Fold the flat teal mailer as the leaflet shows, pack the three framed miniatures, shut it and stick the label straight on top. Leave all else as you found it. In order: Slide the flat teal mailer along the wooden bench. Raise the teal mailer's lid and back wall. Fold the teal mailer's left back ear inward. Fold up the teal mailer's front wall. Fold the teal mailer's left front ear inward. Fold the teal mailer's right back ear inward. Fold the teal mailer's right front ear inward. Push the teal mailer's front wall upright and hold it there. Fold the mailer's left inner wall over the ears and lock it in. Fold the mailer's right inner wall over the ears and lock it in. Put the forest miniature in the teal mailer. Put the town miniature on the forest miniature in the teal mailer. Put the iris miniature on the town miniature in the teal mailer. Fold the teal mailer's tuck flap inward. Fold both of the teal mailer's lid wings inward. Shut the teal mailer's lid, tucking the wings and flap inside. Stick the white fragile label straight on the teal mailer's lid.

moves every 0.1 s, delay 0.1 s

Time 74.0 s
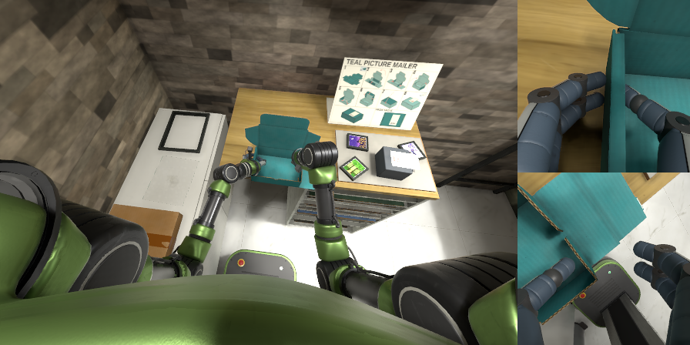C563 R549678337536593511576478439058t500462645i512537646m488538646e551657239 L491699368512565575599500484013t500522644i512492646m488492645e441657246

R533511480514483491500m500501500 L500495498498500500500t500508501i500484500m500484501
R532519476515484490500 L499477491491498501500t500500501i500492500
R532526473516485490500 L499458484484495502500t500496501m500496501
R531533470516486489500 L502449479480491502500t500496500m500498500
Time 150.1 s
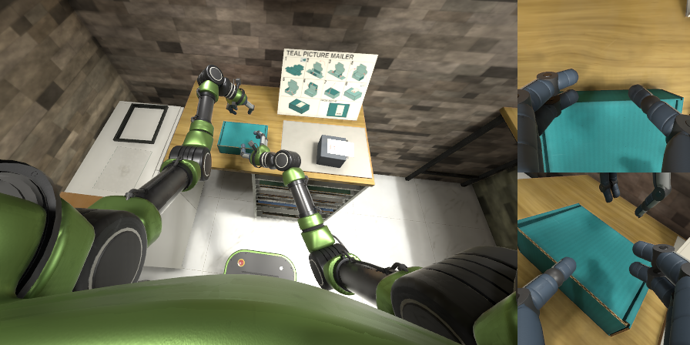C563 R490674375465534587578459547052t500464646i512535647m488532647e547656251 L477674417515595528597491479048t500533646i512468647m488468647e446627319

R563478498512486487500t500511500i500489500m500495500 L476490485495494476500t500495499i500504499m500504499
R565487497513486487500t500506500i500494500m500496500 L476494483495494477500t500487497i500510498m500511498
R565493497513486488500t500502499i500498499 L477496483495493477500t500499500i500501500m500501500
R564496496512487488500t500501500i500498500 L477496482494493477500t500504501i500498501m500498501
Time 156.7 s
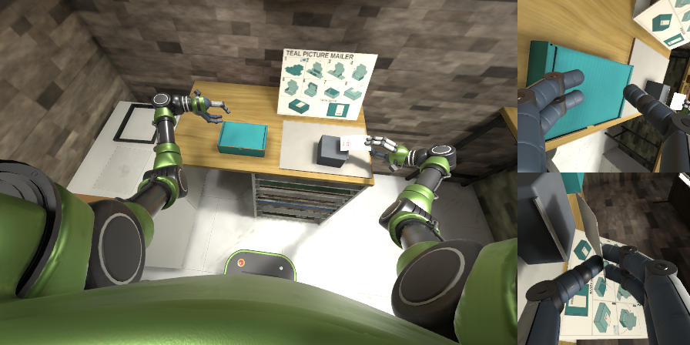C563 R609669366415500553500400500000t500492645i512505646m488506646e595635277 L458668404569569522570429503040t500529645i512472647m488472647e428637307

hold
R500499499
hold
hold
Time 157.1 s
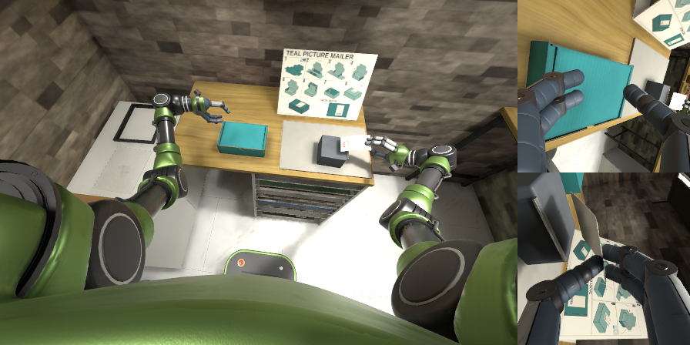C563 R609669366415500552500400500000t500492645i512505646m488506646e595635277 L458667404569569522570429503040t500529645i512472647m488472647e428637307

R486497505499504500500
R472494511499509500500
R459492515498513499500
R453490516498515499500
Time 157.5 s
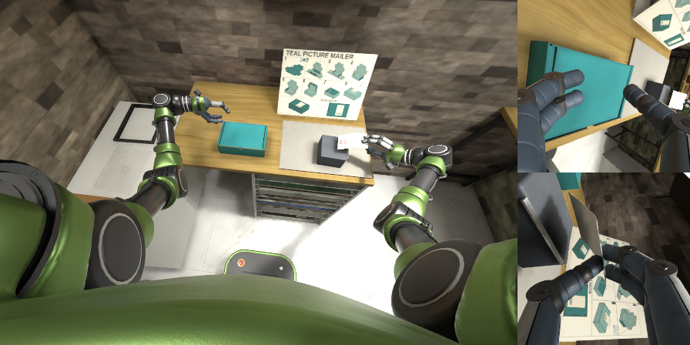C563 R604668368418500557500400501000t500492645i512505646m488506646e591638275 L458668404569569522570429503040t500529645i512472647m488472647e427637307

R448489516498517499500
R445489517498518499500
R443489516498519499500
R442490515498519499500
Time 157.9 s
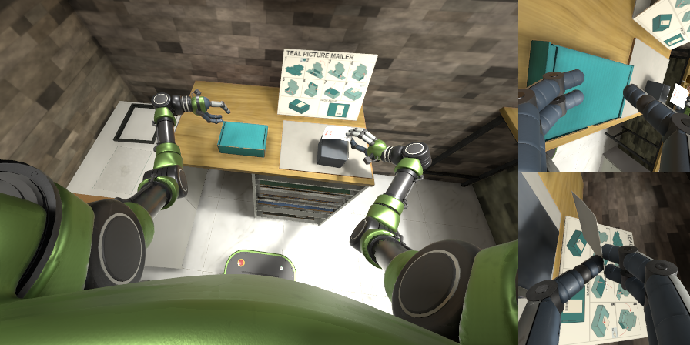C563 R588665375430504571499400504000t500492645i512505646m488506646e577648267 L458668404569569522570429503040t500529645i512472647m488472647e428637307

R442490513498518499500
R444491512499518499500
R446491510499518499500
R448492509499517499500
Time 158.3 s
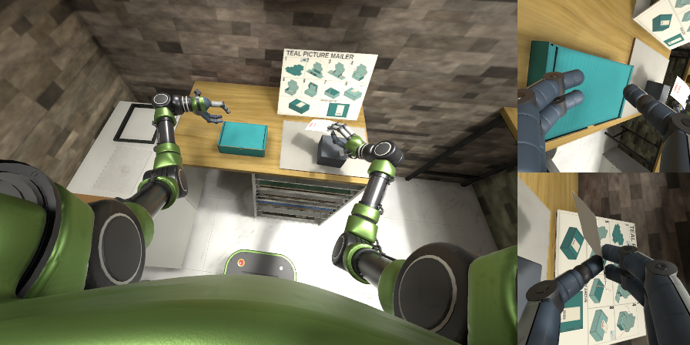C563 R570662380447507584498400507000t500492645i512505646m488506646e564653258 L458668404569569522570429503040t500529645i512472647m488472647e428637307

R450492507499516499500
R452493506499515500500
R454493505500515500500
R456494505500515500500
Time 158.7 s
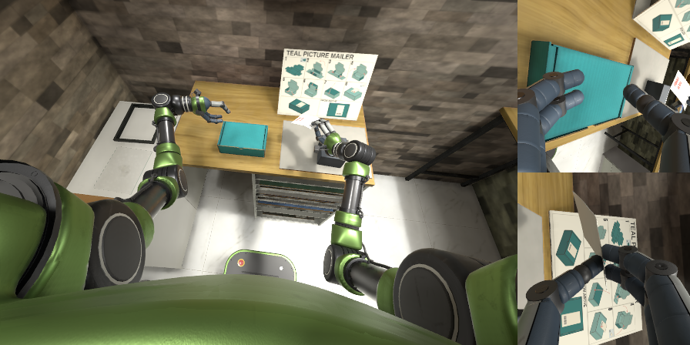C563 R554660383463509593499400509000t500492645i512505646m488506646e556656251 L458668404569569522570429503040t500529645i512472647m488472647e428637307

R457495504500514499500
R458495503500513499500
R458495503501513500500
R459496502501513500500
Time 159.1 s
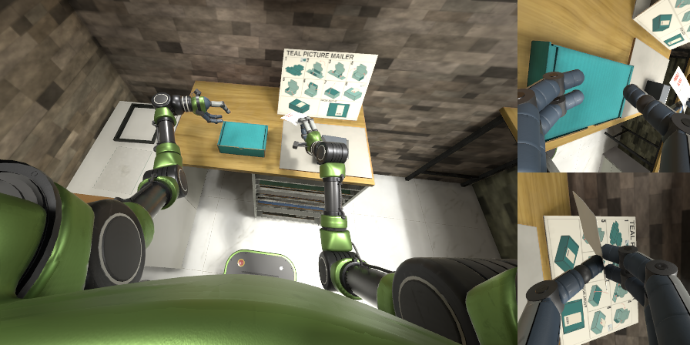C563 R540659385479509597499400509000t500492645i512505646m488506646e552656249 L458668404569569522570429503040t500529645i512472647m488472647e428637307

R459496502501513500500
R459497501501513500500
R459497501501513500500
R458499500501514500500
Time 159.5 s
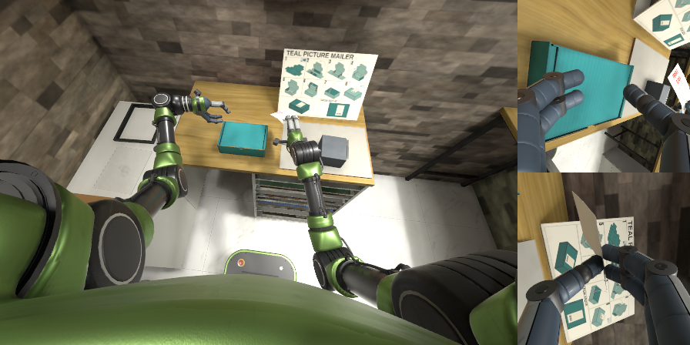C563 R527658387493508599500400508000t500492645i512505646m488506646e549656250 L458668404569569522570429503040t500529645i512472647m488472647e428637307

R457499500501515499500
R456500499501515499500
R455501498501515499500
R453502497501516500500
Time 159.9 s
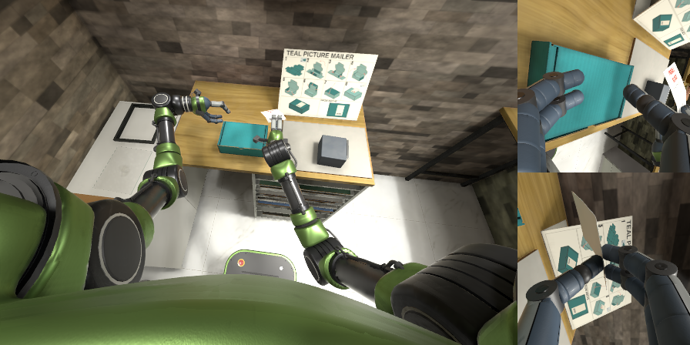C563 R511658387512507599501400507000t500492645i512505646m488506646e542654257 L458668404569569522570429503040t500529645i512472647m488472647e428637307

R451504497501517500500
R450506496500517500500
R450511495499517499500
R452516494496517499500
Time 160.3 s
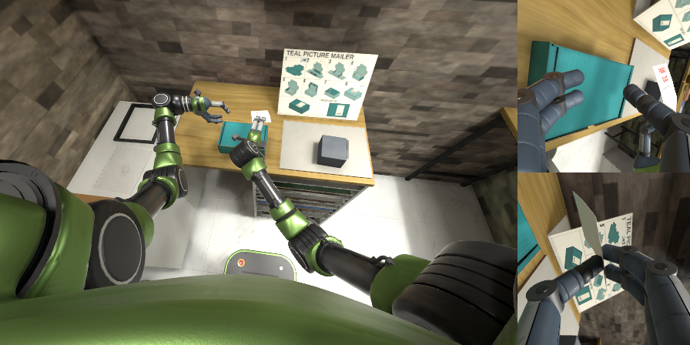C563 R497660387529507596501400507000t500492645i512505646m488506646e533651263 L458668404569569522570429503040t500529645i512472647m488472647e428637307

R457524494493515499500
R464531494489513500500
R477534495487508501500
R489532496485504502500
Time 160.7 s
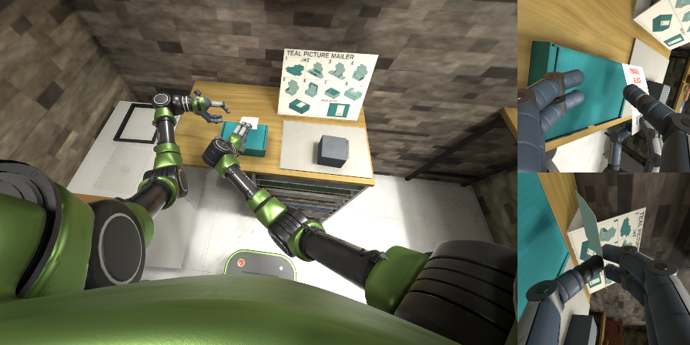C563 R484668385545514589502401514000t500492645i512505646m488506646e519643273 L458668404569569522570429503040t500529645i512472647m488472647e429637307

R497527495482501502500
R500521493479500503500
R500517493477500503500
R500513494478500503500
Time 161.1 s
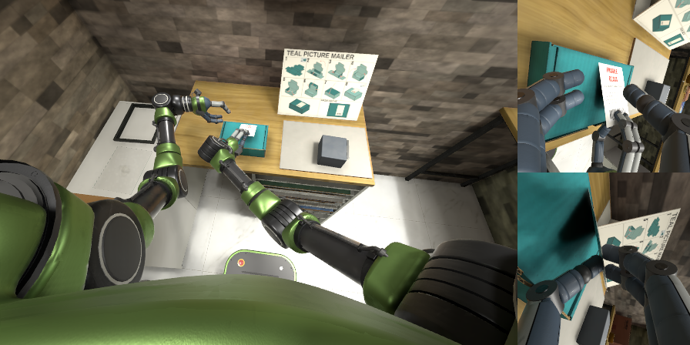C563 R482678383546532583505406534000t500492645i512505646m488506646e515638278 L458668404569569522570429503040t500529645i512472647m488472647e429637307

R500508496484500502500
hold
L501499499
R502500499499500501500
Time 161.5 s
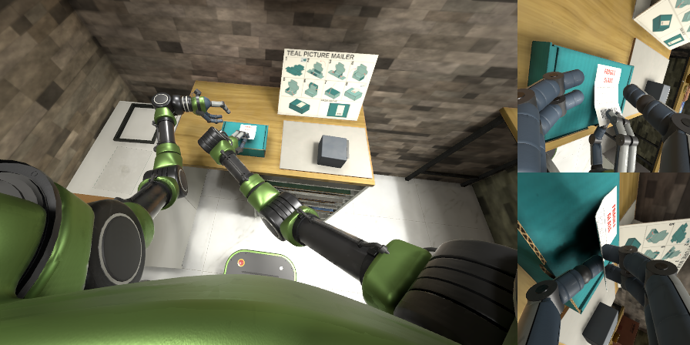C563 R482681382545547576506413549000t500492645i512505646m488506646e513635282 L458668404569569522570429503040t500529645i512472647m488472647e429637307

R502499499
hold
hold
R501499499494500501500 L514503497
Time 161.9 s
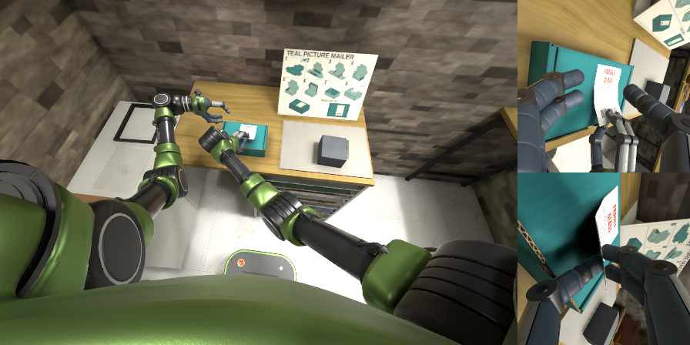C563 R482681383545547576507414550000t500492645i512505646m488506646e513635282 L458668404569569522570429503040t500529645i512472647m488472647e429637307

R502499500489500501500 L527507495
R502498502484500502500 L538510493
R502499502482500502500 L540510493
R502500502482500503500 L539511494
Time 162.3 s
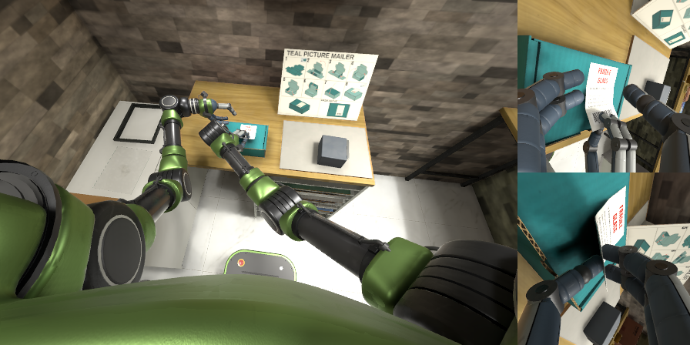C563 R482681383544559568508422562000t500493645i512505646m488506646e512630287 L468671403569569522570429503040t500529645i512472647m488472647e433639304

R502501502483500503500 L537512494
R502501502487500502500 L531512495
L525514495
L517515496
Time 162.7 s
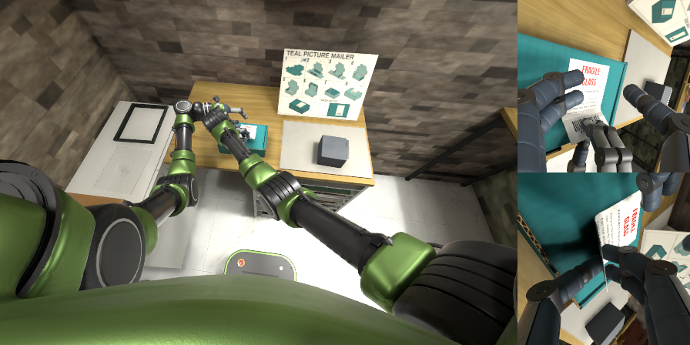C563 R482682384542569559510432573000t500493645i512505646m488506646e511625293 L477674401569569522570429503040t500529645i512472647m488472647e436641302

L511516497
L507516498
L505515498
L503511498
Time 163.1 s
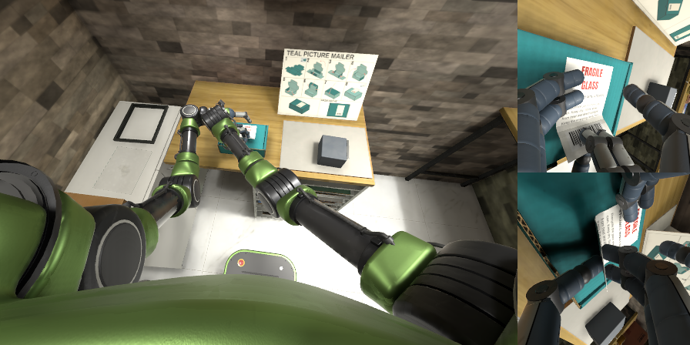C563 R482682384542570557510433574000t500493645i512505646m488506646e510623294 L481680401569569522570429503040t500529645i512472647m488472647e438641302

hold
Lm500495501
L503504498
Lm500492502
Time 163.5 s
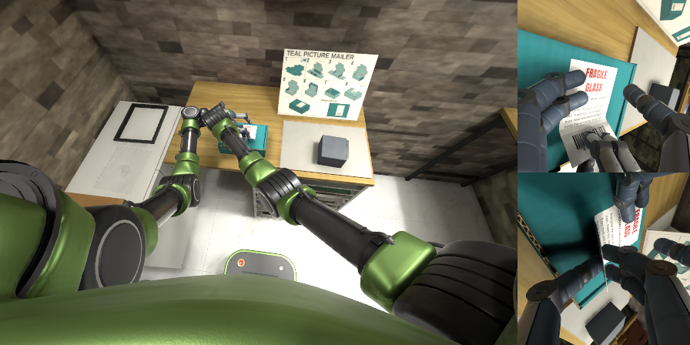C563 R482682384542570558510433574000t500492645i512505646m488506646e511623294 L481681401569569523570429503036t500529645i512474646m488477645e438641303

Li500497501m500491502
Rt500504498i500497499m500497499 Lm500490502
Rt500501500i500499500m500499500 Li500496501m500489503
Rt500498500i500502500m500502500 Lm500488503
Rt500497500i500503500m500503500 Lm500487503
Rt500496500i500504500m500504500 Li500496501m500487503
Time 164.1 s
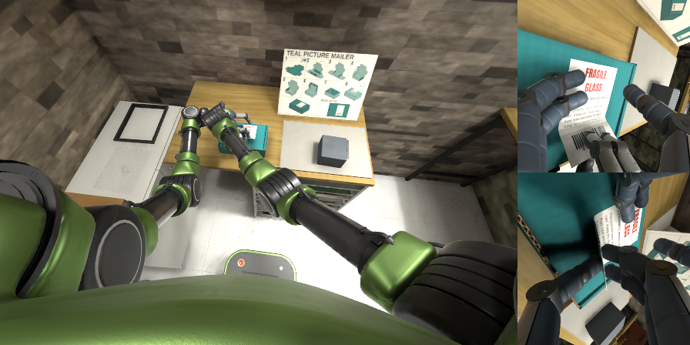C563 R482682384542570558510433574000t500491645i512506647m488507646e511623295 L481681401569569523570429503037t500529645i512473646m488476646e438641303

Rt500494500i500507500m500506500 Lm500486503
Rt500494500i500506500m500505500
Rt500495500i500505500m500504500 Lm500485502
Rt500497499 Lm500484502
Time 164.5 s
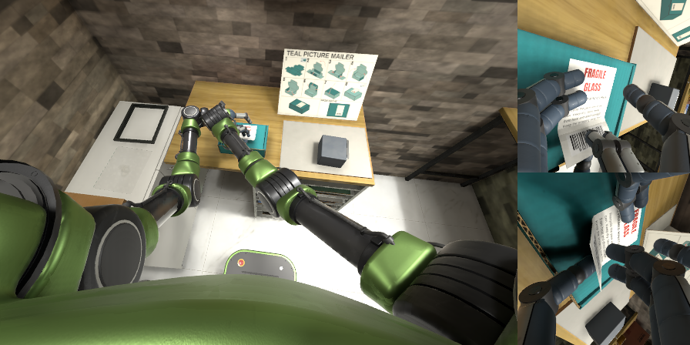C563 R482682384542570558510433574010t500485646i512512646m488512646e510623295 L481681401569569523570429503038t500529645i512473647m488476646e438641303

Rt500498500 Li500496500
R501499498 Lm500483502
R501498497 Lm500482502
R501498495t500501500 Li500496501
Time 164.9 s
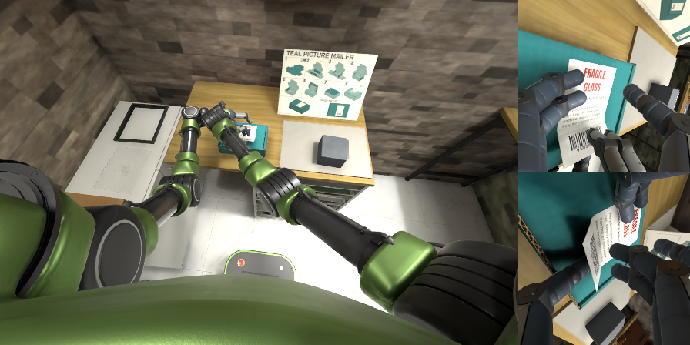C563 R482682384542570558510433574016t500482645i512514647m488514646e510623295 L481681401569569523570429503038t500529645i512472646m488475646e438641303

R501497495 Lm500481503
R501497493t500502499
R500497492498500500500t500502499 Lm500480503
R501499499500500500500 L501499499500500500500
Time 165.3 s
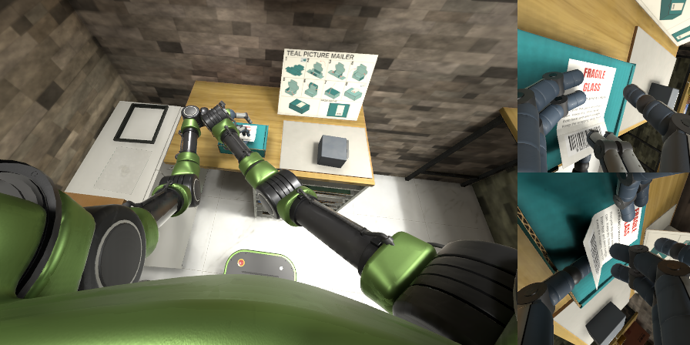C563 R482682383542570558510433574016t500482646i512514647m488514646e511625293 L481681401569569522570429503039t500529645i512472646m488475646e438641303

R501498500499500500500t500503499 Lm500479503
R501498501 Li500497501m500479502
Li500501500
Li500503499
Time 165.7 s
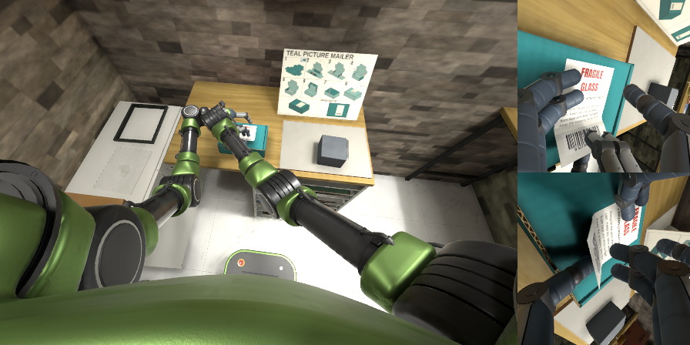C563 R482682383542570557510434574013t500484645i512514647m488514646e510624294 L481680401569569522570429503042t500529645i512469647m488472647e438641303

Rt500501500
hold
R501498499499500500500 L501504498m500483501
L502506498
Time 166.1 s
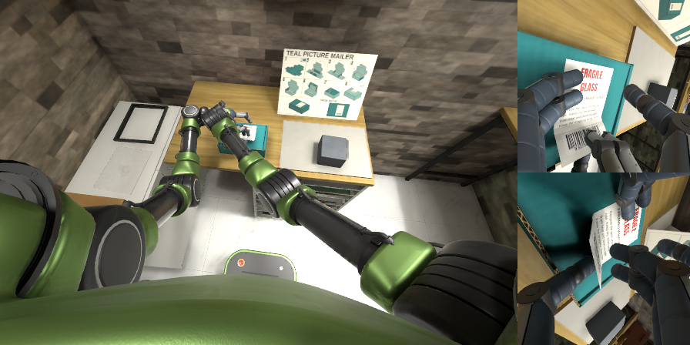C563 R482682383542571557510434574012t500485645i512514647m488514646e510623294 L481680401569569522570429503041t500529645i512471646m488471647e438641303

R500499499498500500500 L504507497
R500499497t500499500 L505509497500501500500
R500500496498500501500 L506510497
R500500494497500501500
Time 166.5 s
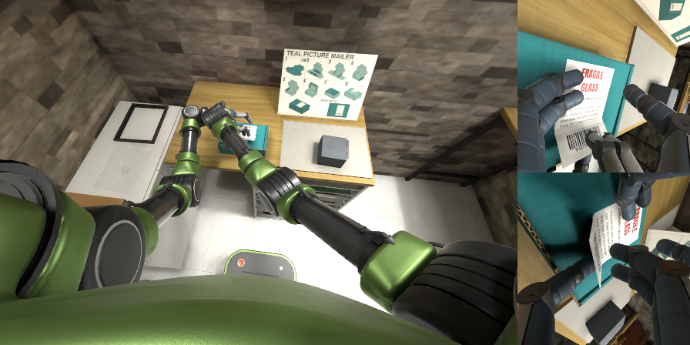C563 R482682383542572556510435575013t500484646i512514647m488514646e510623295 L482680401569569522570429503040t500529645i512471646m488472646e438641303

R500500493497500501500t500501499 L506509497
R501499500500500500500 L501499499500500500500
R502498501500500500500t500502499
Lm500480503
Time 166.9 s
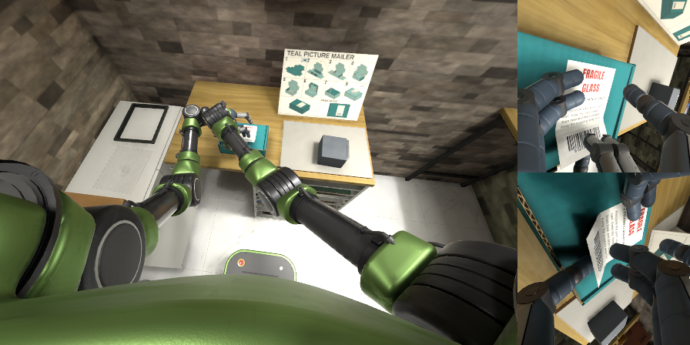C563 R482682383542573554511437577013t500484645i512514647m488514646e511623295 L482680401568570521571430503040t500529645i512472646m488472646e439641303

hold
Lm500484502
hold
R501499499499500500500 L500505499m500485501
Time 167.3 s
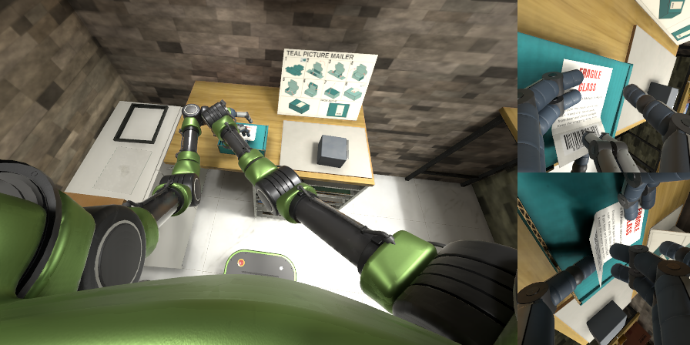C563 R482682383542573554511437577013t500485645i512514647m488514646e510622296 L482680401569570521571429503041t500529645i512472646m488470647e438641303

R500500497498500500500 L501510498501500499500m500486501
R500500496497500501500 L502514497502500499500
R500501494497500501500 Lm500486502
R500501494497500501500
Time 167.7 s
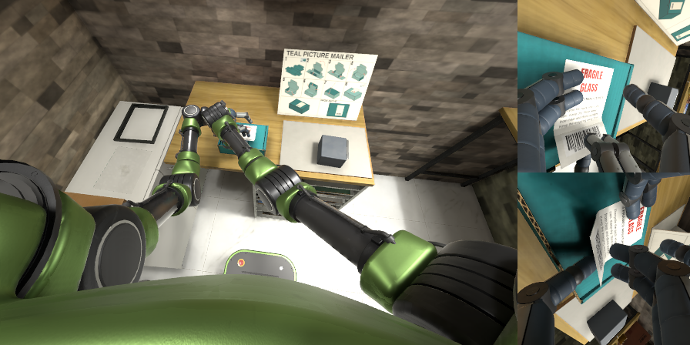C563 R482682383542574553511438578013t500485645i512514647m488514646e510622296 L482681402569569522570429503040t500529645i512472646m488473646e438641304

R501502494497500500500 L504510497m500481503
R501501496497500500500 Lm500480503
R501501497 Lm500479503
Li500499501m500478503
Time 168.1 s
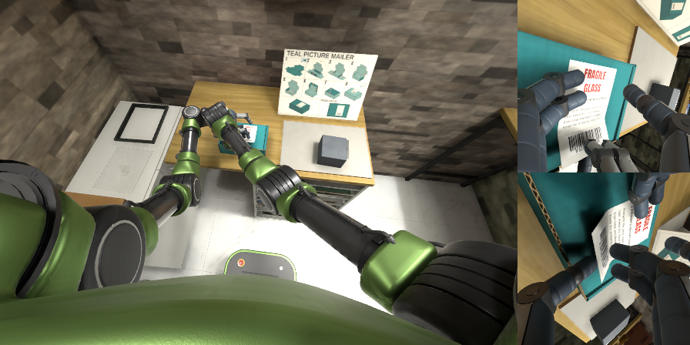C563 R482683381541576550511441580013t500485645i512514647m488514646e510622297 L482681402568569523571429502038t500529645i512473646m488475646e439641304

hold
Lm500477503
Lm500476503
hold
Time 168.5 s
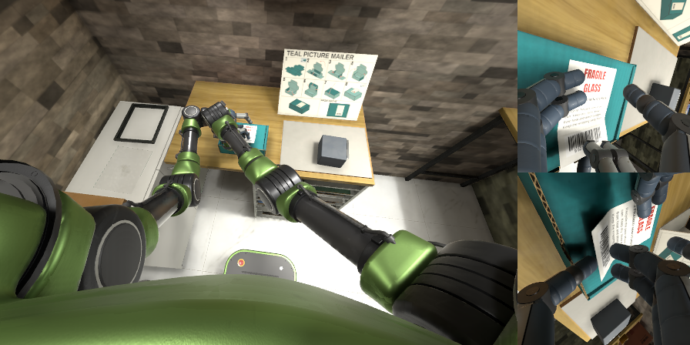C563 R482683381541576550511442580013t500485645i512514647m488514646e510622297 L482681402568569523571429502038t500529645i512473647m488475646e439641304

Li500498500m500475503
Lm500474503
R502500500
Lm500473503
Lm500472503
hold
Lm500471503
hold
Lm500470503
R502499495
R504498487t500497500i500502500m500503500 Li500501500m500469503
R514496481503497500500t500489500i500511500m500511500 L510502501i500501500
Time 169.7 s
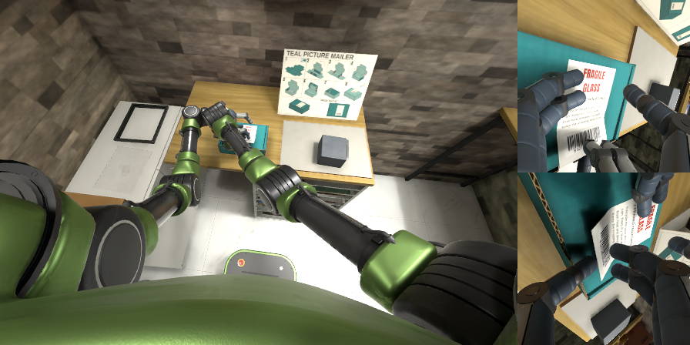C563 R482683381541576550511442580013t500485645i512514647m488514646e511622297 L482681402569569523571429502039t500529645i512472647m488474646e439641304

R527494480507494501500t500481500i500519500m500519500 L518491507m500468502
R542492481511490501500t500480500i500521500m500520500 L521491510
R554490483514488501500 L519500510
R560488483516487500500t500493500 L513510506m500483500
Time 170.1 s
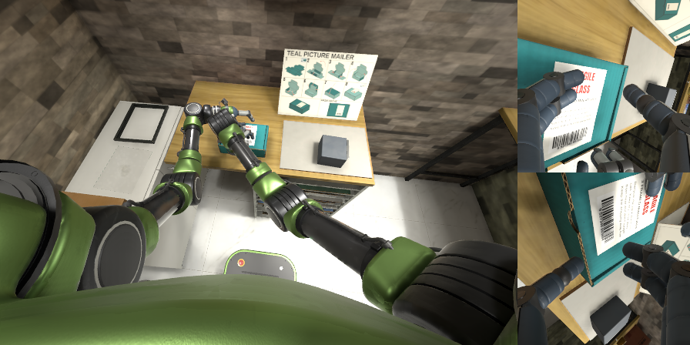C563 R489681375538574556507437577045t500468645i512531647m488530647e518635286 L485678403569569522571429502045t500529645i512472647m488462649e440640305

R562487483517487499500 L507517501m500487500
R561487483517486499500m500502500 L504519499m500489500
R561488484516486499500 Lm500489501
R548491488513489500500 L504507490m500487502
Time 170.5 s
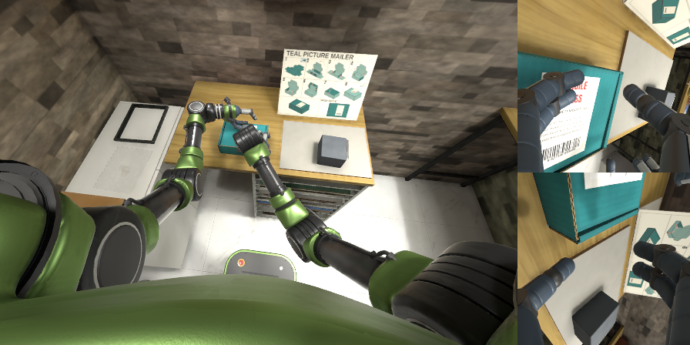C563 R507677370527562574496424565059t500461645i512538647m488537646e534650268 L487679406568569523571429502043t500529645i512472647m488466647e440638308

R530495493 L504495478m500486503
L502494470
R504499498 L499500470m500488501
L497508477m500492500
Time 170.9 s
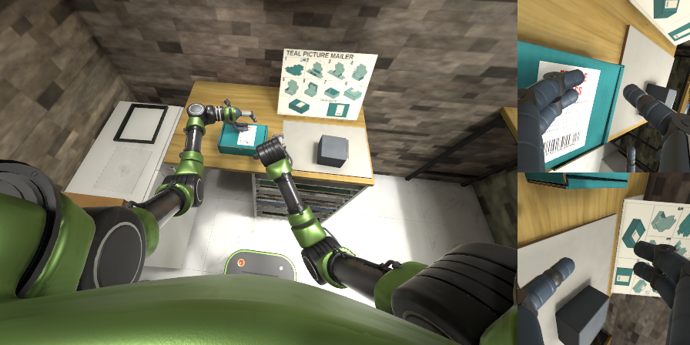C563 R518674366519554582491418556060t500461645i512538647m488538646e542654255 L487678400568569523571429502043t500529645i512472647m488465649e440642301

L498515486m500495500
L499516493m500495500
Lm500493501
L501503487m500490501
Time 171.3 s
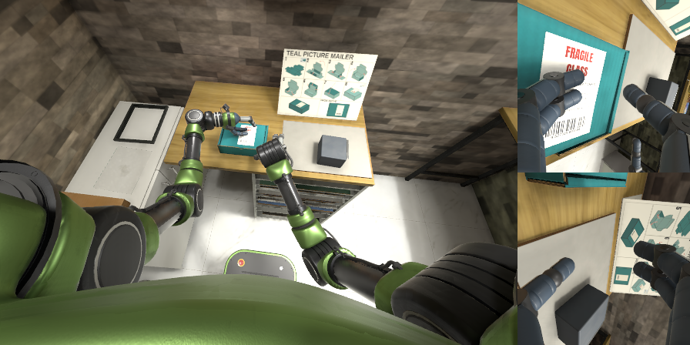C563 R519674366520553582490417555060t500461645i512538647m488538646e543654256 L486680396569568523570429501040t500529645i512472647m488472647e440645297

L501491475m500487502
L499490468m500486502
L498495469
L498506478
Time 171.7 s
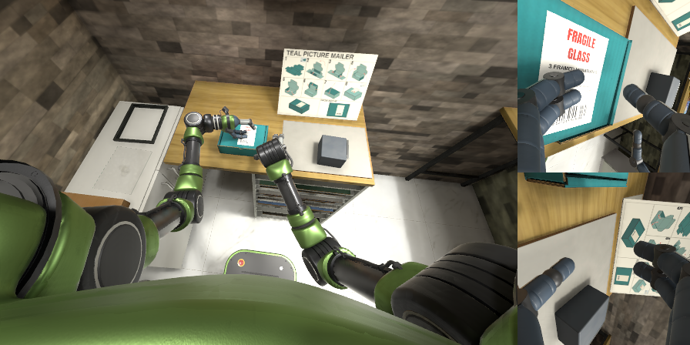C563 R519674366520553582491418556060t500461645i512538647m488538646e542654255 L485679390569569523570429502042t500529645i512472647m488467648e440648291

L499515487m500498500
L500516494m500499500
L500513497m500497501
hold
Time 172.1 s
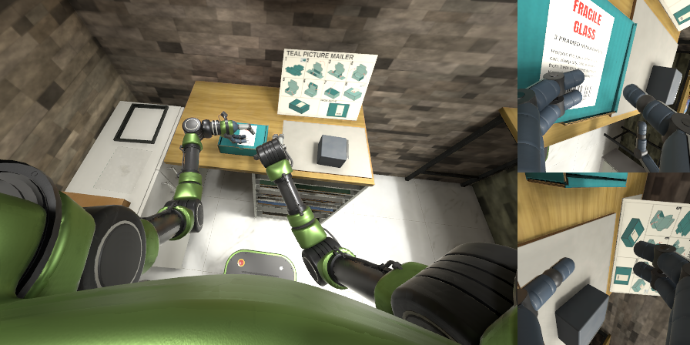C563 R519674366520553582490417556060t500461645i512538647m488538646e543654256 L485681386569569523570429502039t500529645i512472647m488474646e440650287

hold
Li500499500m500488502
hold
Lm500486502
hold
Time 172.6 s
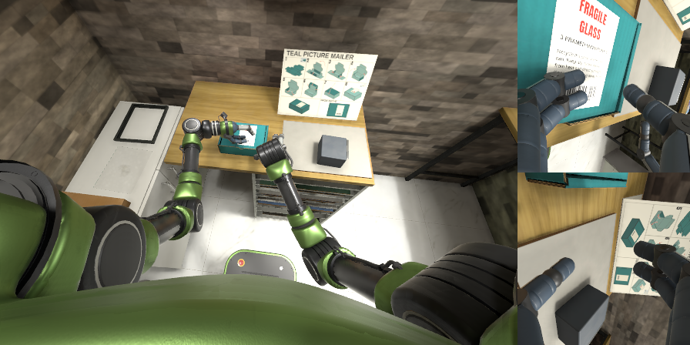C563 R519674367520553582490417556060t500461645i512538647m488538646e543654256 L484682386568569523571430502037t500529645i512473646m488476646e440650287

L503502498t500505500i500493500m500479502
L499486499t500510500i500486500m500472501
L491472501i500485500m500470500
L475464504t500506500m500471499
L461462507i500498500
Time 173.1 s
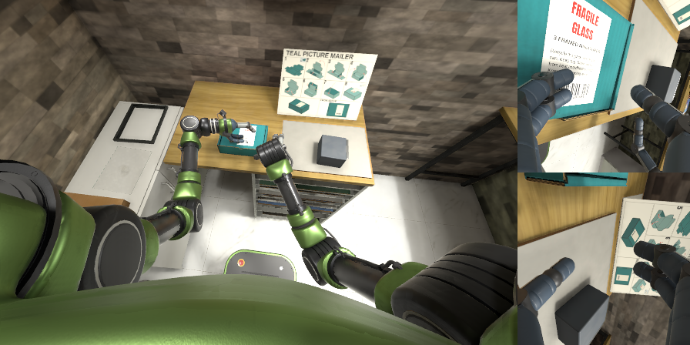C563 R518674366520553582491417556060t500461645i512538647m488538646e542654255 L481675386569569523570429502067t500538645i512459646m488450647e439650287

L453464509i500502500m500507500
L451466510i500503500m500515501
L451468510m500515501
L455471509m500509500
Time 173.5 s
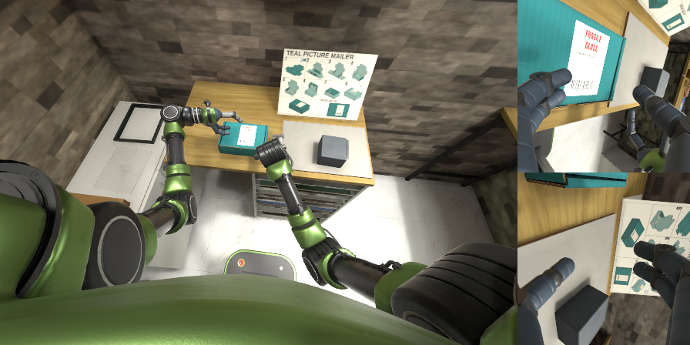C563 R519674366520553582490417556060t500461645i512538647m488538646e543654255 L468665389569568523570428502064t500539645i512461646m488456647e435648291

L469480506i500501500
hold
L496496500
hold
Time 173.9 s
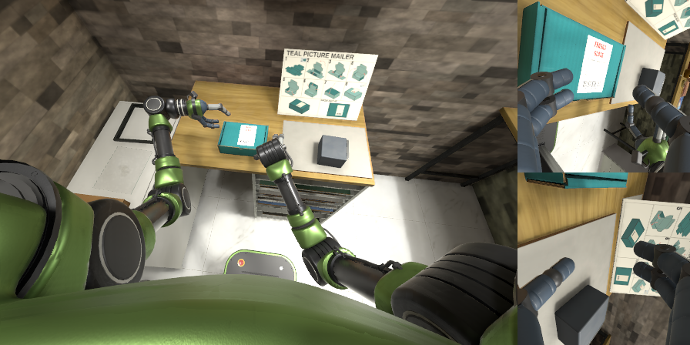C563 R519674366520553582490417556060t500461645i512538647m488538646e543654255 L458659391569568523570428502061t500539645i512461646m488462647e430645295

hold
hold
hold
hold
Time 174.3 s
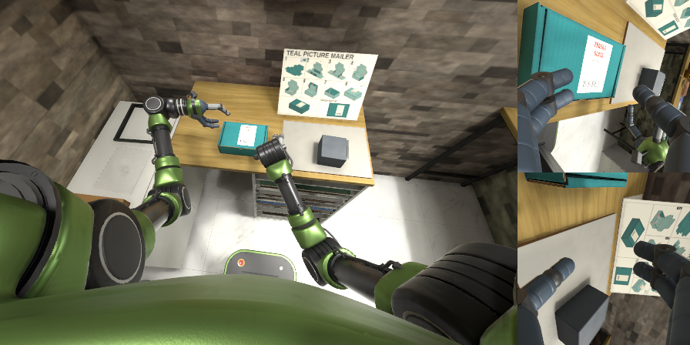C563 R519674366520553582490417556060t500461645i512538647m488538646e542654255 L458659392569568523570429502060t500539645i512461646m488462647e430644296

hold
hold
hold
hold
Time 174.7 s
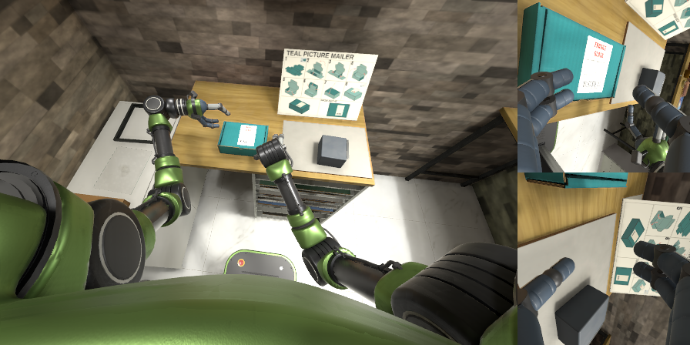C563 R519674366520553582490417556060t500461645i512538647m488538646e542654255 L458659392569568523570429502060t500539645i512461646m488462647e430644296

done
